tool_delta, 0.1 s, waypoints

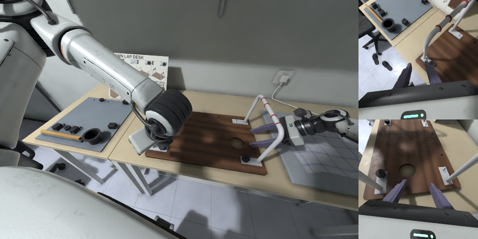R 363 473 355, -61 74 28, 42 0 91, 80. L -105 357 247, -34 86 37, 73 0 69, 45. Base. Head 22 45. Camera 502, 0 70 71, 100 0 0

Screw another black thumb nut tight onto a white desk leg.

R495499506500499500501 L564454528513503481500 B500500500 E496500
